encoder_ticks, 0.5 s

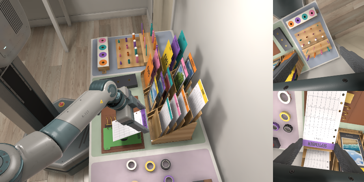R joints 84 40 -104 110 52 -60 66, 667 -154 147, 46 14 -88, -29 96 0, 94. L joints 116 68 -95 111 -74 104 -136, 503 420 421, 0 0 -100, 0 100 0, 128. Torso joints 777. Camera 745 -536 909, -14 55 -82, 98 18 -5
3006,2501,860,3305,2636,1361,2803,94,3364,2820,963,3309,1203,3227,506,128,777

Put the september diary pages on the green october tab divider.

2998,2405,826,3102,2941,1299,2595,91,3365,2820,964,3309,1203,3228,506,128,777
